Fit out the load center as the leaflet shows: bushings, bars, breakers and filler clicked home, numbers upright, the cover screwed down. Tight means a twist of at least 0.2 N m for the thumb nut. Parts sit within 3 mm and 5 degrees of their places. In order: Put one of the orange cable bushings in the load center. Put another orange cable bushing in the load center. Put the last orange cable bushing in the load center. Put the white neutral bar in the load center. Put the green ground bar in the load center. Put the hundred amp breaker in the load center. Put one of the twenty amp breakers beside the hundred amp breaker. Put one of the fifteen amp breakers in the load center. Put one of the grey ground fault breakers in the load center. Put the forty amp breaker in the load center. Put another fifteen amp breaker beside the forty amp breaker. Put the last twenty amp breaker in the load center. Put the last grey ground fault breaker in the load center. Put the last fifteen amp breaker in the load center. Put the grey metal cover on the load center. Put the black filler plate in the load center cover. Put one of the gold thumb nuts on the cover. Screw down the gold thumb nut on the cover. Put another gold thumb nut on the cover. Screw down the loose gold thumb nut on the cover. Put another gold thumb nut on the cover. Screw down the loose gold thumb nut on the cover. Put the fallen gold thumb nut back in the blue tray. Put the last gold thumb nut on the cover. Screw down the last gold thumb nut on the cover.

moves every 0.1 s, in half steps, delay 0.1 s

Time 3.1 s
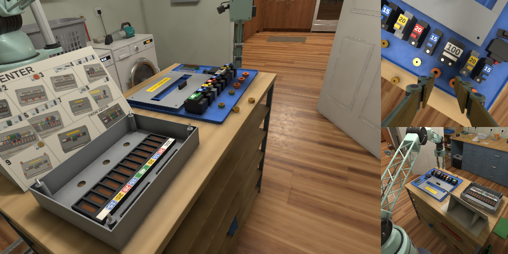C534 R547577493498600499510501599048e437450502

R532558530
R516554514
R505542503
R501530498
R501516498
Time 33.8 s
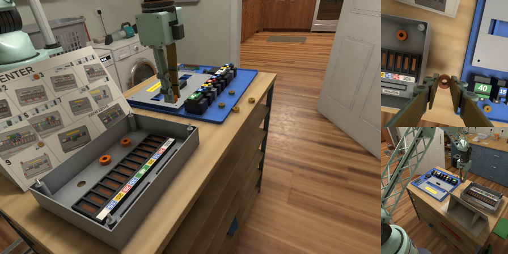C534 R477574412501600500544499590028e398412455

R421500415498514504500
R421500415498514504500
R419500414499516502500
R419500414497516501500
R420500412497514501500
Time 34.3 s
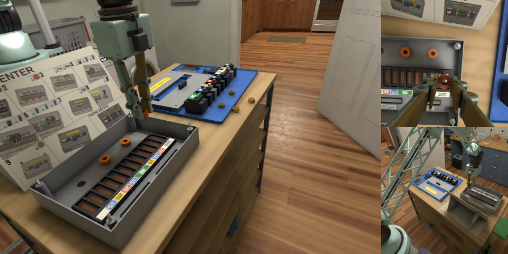C534 R456574390501600500555499584028e387409442

R421500415498512504500
R421500415498512504500
R421502415499512502500
R421504415497510501500
R422512415497508501500
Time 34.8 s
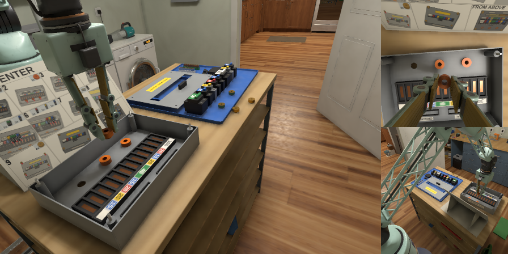C534 R436574368501600500564499577028e375408429

R426524422
R446544442
R468562465496502503500
R488566483
R495558496
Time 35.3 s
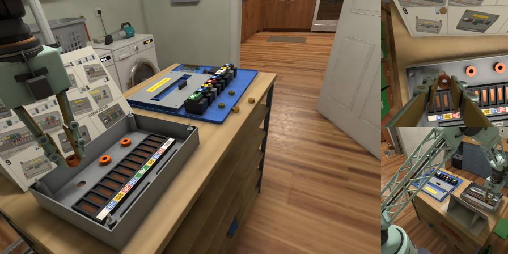C534 R420582351501600501567499574028e368414416

R502540501
R502528501
R502514501
hold
hold
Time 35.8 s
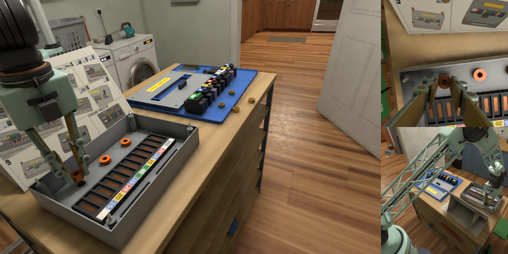C534 R419592351499600499567501574028e371420413

hold
R498504499
R497510501
R497518501501500498500
R499522502
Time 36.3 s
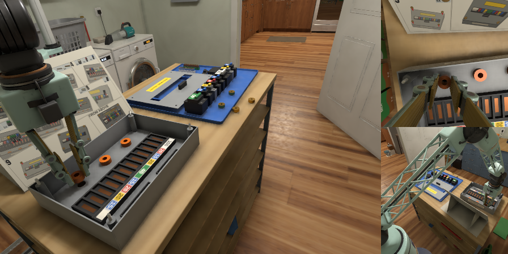C534 R419593351500600499568501574028e371420413

R500518500
R500514500
R500508500
hold
hold
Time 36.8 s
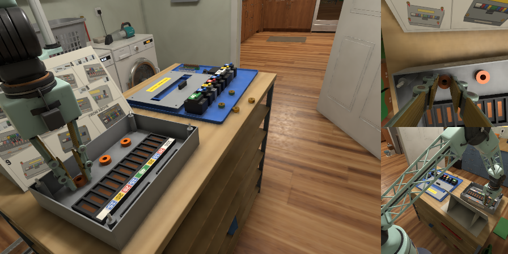C534 R419597351500600499567500574028e371422411

hold
R500506500
R500514500
R500520500
R500522500
R500522500
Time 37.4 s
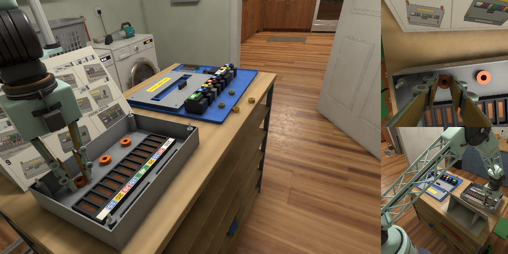C534 R419598351500600499568501574028e372423411

hold
hold
R500510500
R500502500500500500511
R500498500
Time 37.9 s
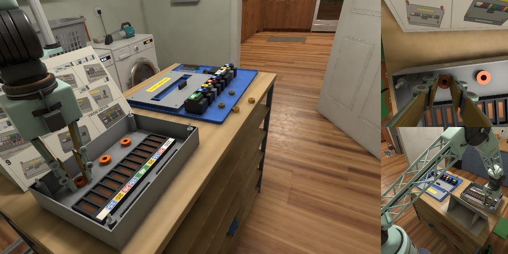C534 R419598351500600499568500574028e372423411

hold
hold
hold
hold
R500482500
R500462500
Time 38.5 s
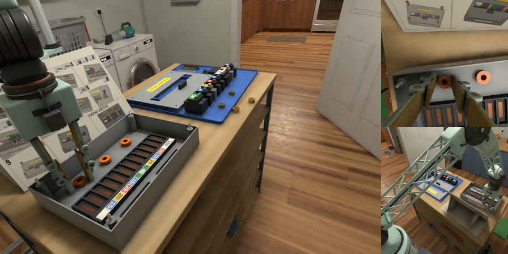C534 R419598351500600499568501574040e372423411

R500428500
R502410505
R510408531502498501500
R520424560502496501540
R531454590502492501540
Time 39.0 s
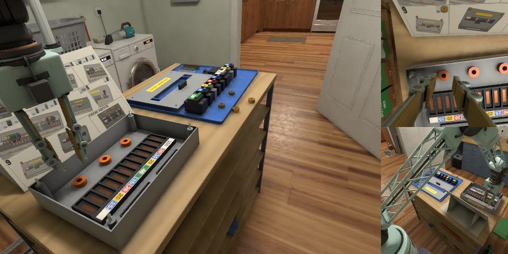C534 R420580353501600499567500574040e367412418

R537474605501488503540
R538492613501482503540
R540498613502478501540
R538498613504474500531
R538500613504470500500
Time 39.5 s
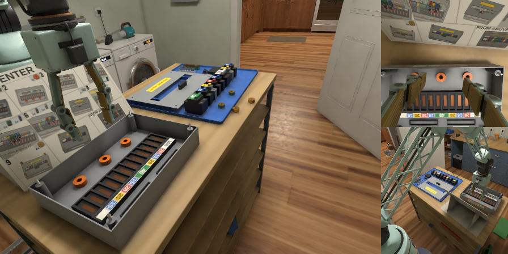C534 R429574379500600498557502582096e372401435

R538500613504466502500
R537500614504464502500
R538502613504464500500
R538502613504464500500
R538500613503464499500
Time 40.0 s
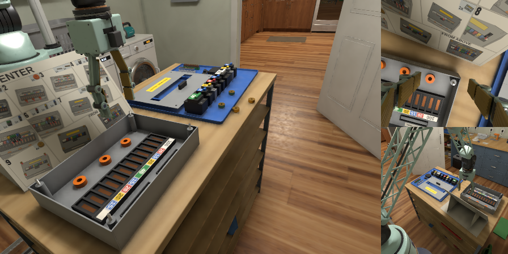C534 R438574407500600498531502595112e379396451

R540500613503466499500
R538500613504466500500
R538500613504466500500
R538500613504464500500
R538500613504464500500
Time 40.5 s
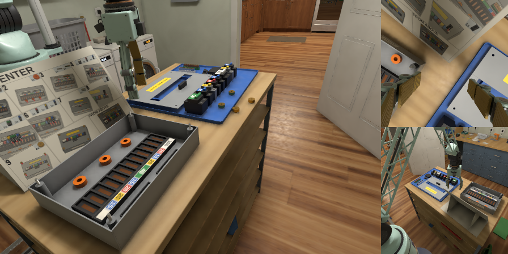C534 R448574436500600498500502600112e386394468

R538502613504464500500
R537502614504466500500
R538500613503466499500
R538500613503466499500
R538500613504464500500
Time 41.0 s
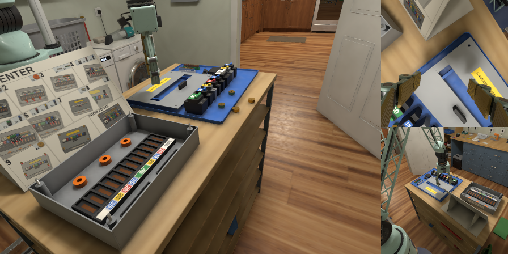C534 R458574465500600498469502595112e392393486

R538500613504464500500
R538500613504464500500
R540500613503466499500
R538502613503466499500
R538502613504464500500
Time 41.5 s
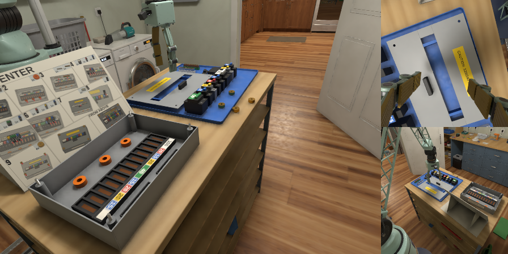C534 R468574494500600498441501581112e397395503

R538500613504464500500
R538500613504466500500
R540502613504470497500
R539506611504474497500
R537516610503478499500
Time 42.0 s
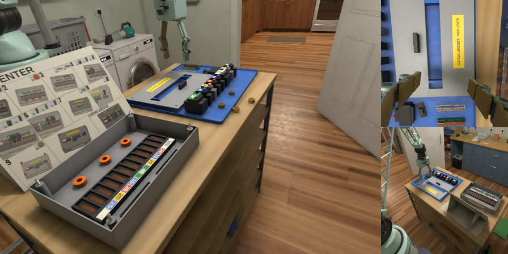C534 R478574523499600498419501559112e402399521

R535526605503482499500
R530542587503488499500
R522552566505494498500
R515556540505496498500
R509554519
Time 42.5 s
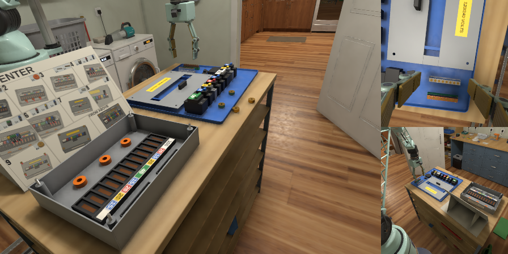C534 R486582546499600498412500547112e410409536

R502542505
R501528498
R499514497
hold
R500500500
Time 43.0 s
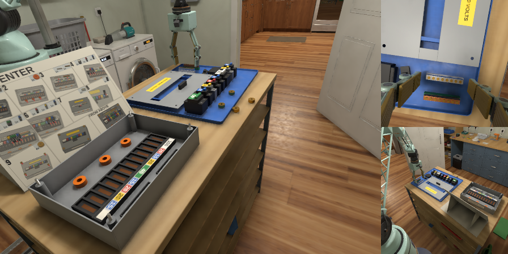C534 R487591549499600500411500546112e414415537

hold
hold
hold
R500508500
R498516499
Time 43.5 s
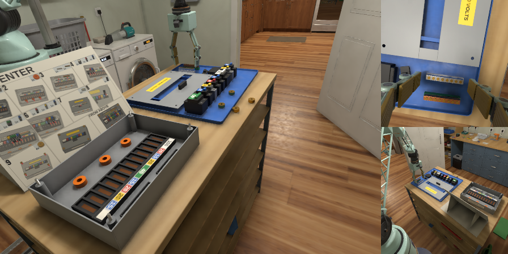C534 R487591549500600500411500546112e414414537

R497522501
R500520500499502497500
R502516501
R500512500
hold
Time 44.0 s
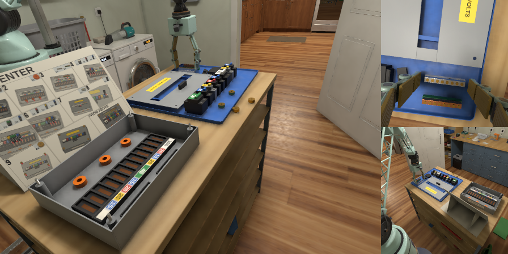C534 R487596549501600500412501547112e416417538

hold
R500500500500498500460
R500502500500498500460
R500502500500500500460
R500500500500502500460
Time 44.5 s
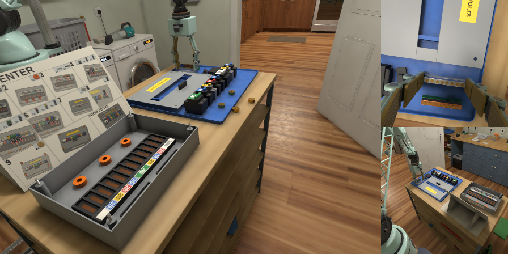C534 R487596549501600500411501546095e417417538

R500500500500500500490
R500500500500500500490
R500500500500500500490
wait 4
R500482500
R500462496
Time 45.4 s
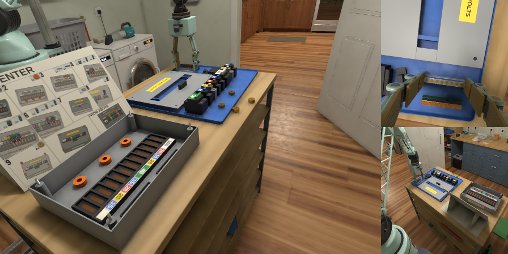C534 R487596549501600500412501547095e417417538

R498430481500502500500
R498416462500506500500
R496418432501512503500
R497438408501516503500
R497464388501522503500
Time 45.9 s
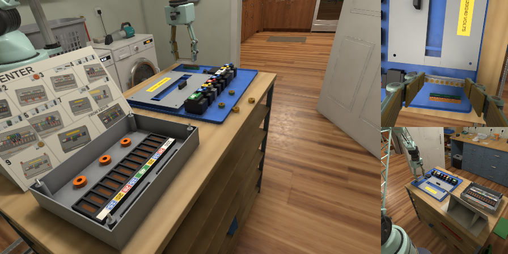C534 R486580542502600500414502550095e408406532

R495480383499526502500
R495492378497530501500
R493498378496532503500
R493502378497534501500
R494502380497534501500
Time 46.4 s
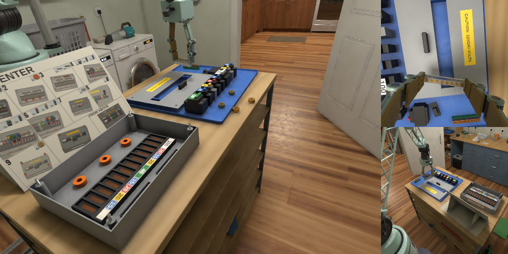C534 R485575512501600501428500569095e406402513

R494500380496534500500
R494500380496534500500
R494500380496534500500
R495500378496534500500
R497500379497534501500
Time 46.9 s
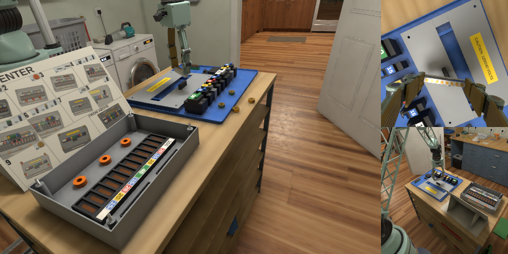C534 R483575481500600501452499588095e405403495

R497500379497534501500
R495500378496534500500
R494498380496534498500
R494500380496534498500
R495500378496534500500
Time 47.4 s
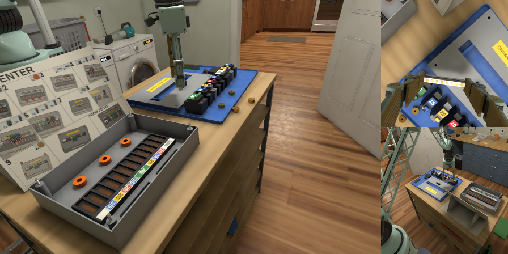C534 R482575450500600501481499598095e403406477

R496500381497534501500
R496500381497534501500
R497500379496534498500
R495502378496532498500
R495500378496532498500
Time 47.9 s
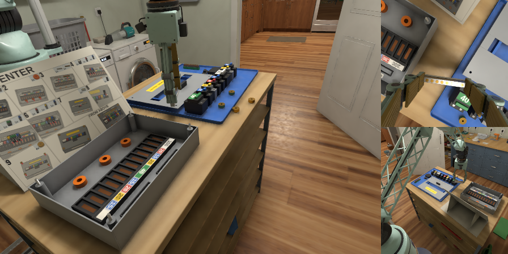C534 R480575420499600501512499599095e401413459

R494502380496532498500
R496500381496530500500
R494500380496526500500
R496508381496520498500
R496516386496516498500
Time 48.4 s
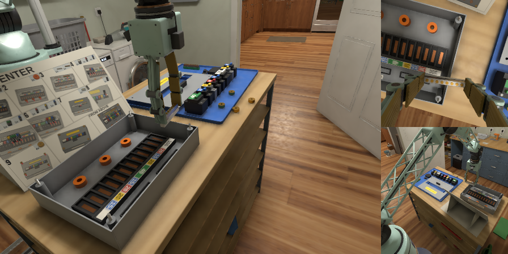C534 R478575389499600501538500593095e399422442

R497528402496510498500
R497542421496506498500
R499552455
R501554483
R502544501
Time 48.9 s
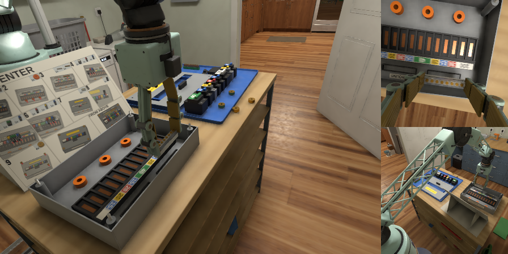C534 R477583366499600501546499589095e399436427

R503528504
R500512504
hold
hold
hold
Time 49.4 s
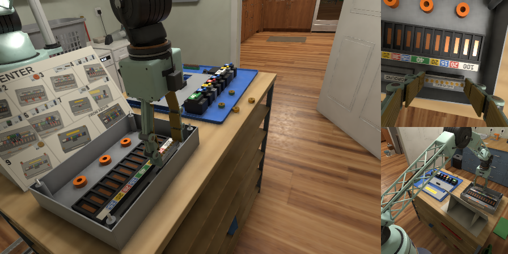C534 R477589366500600499546501589095e401438427

R500506500
R500514500
R500522500
R499524502
R499526502
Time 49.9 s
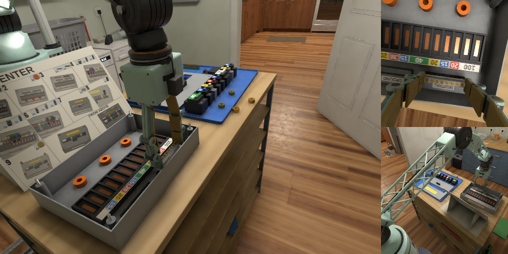C534 R477592366499600500546501589095e401440427

R500524500
R500522500
R500522500
hold
hold
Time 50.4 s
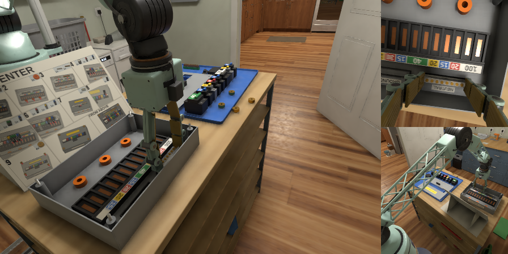C534 R477595366500600499546501589095e402442426

R500510500
R500500500500500500512
R500498500
hold
hold
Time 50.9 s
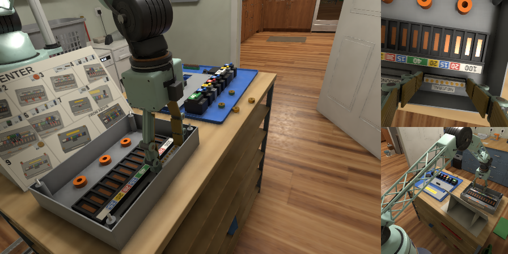C534 R477595366500600499546501589107e402442426

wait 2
R500482500
R500460500
R499426502
R500408509500498500505
R504416544
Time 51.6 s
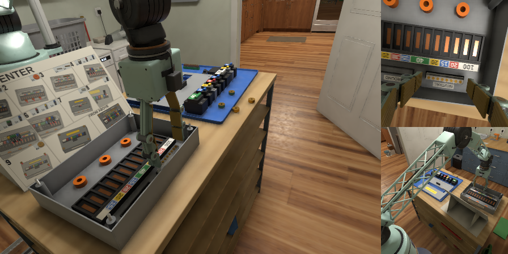C534 R477588366500600499546501589107e400437428

R508440583501494503500
R510472611501490503500
R510486617501484503500
R508498621501480503500
R510504621502476501500
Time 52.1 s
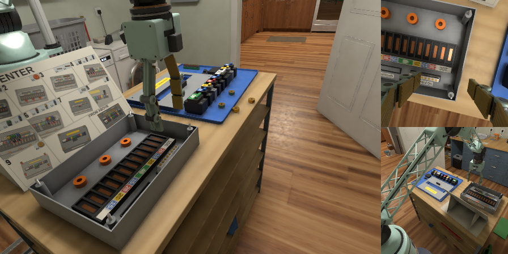C534 R479574386501600498539501592112e398421442

R510506621504472502500
R508504621504468502500
R510504621504466502500
R509504623504466502500
R510504621504466502500
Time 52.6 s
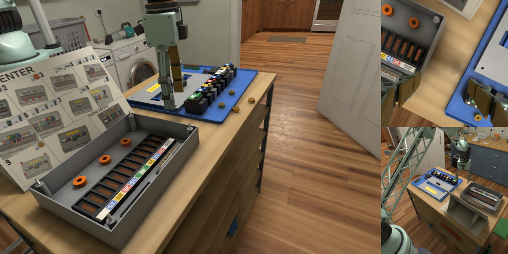C534 R481575417501600498515502599112e401413459

R511506620504468502500
R511506620504468502500
R509506619504468502500
R509506619504466502500
R510504621503466499500
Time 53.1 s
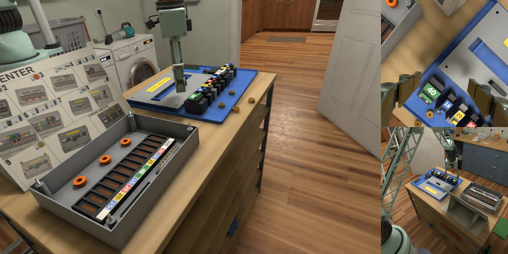C534 R484576448500600498485502599112e405408476

R510504621503466499500
R511504620504468502500
R509506619504468502500
R509506619504468502500
R508504621504468500500
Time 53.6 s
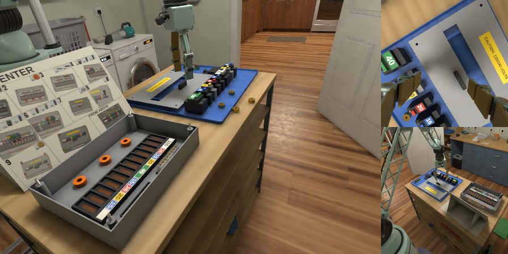C534 R487578479500600498456502590112e407406495

R511506620504466500500
R511506620503466499500
R510506621502468501500
R508504621504468502500
R510504621504468500500
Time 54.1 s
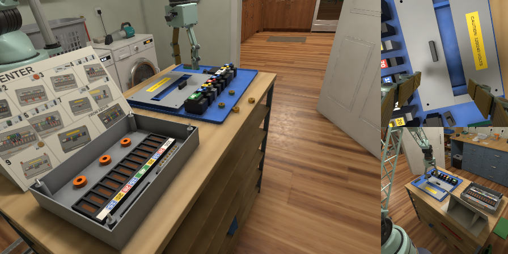C534 R489579510500600498432501573112e410407513

R511506620504468500500
R510506621503472499500
R510508617503476499500
R509512614503482499500
R509518604504488500500
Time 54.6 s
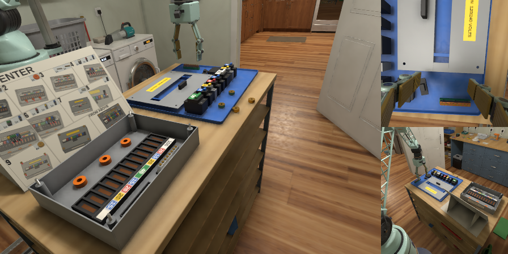C534 R492580540500600498415501553112e411410532

R507526589504492500500
R505534564503496499500
R503540541503498499500
R502538519
R502526505
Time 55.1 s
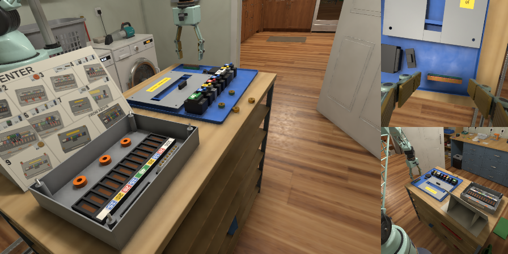C534 R493588561499600498411500546112e415417544

hold
hold
hold
R501500498
hold
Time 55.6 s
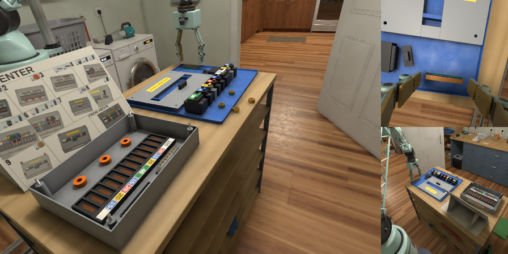C534 R493591561500600500411500546112e416419545

hold
R498508499
R498516499
R500522500
R500522500
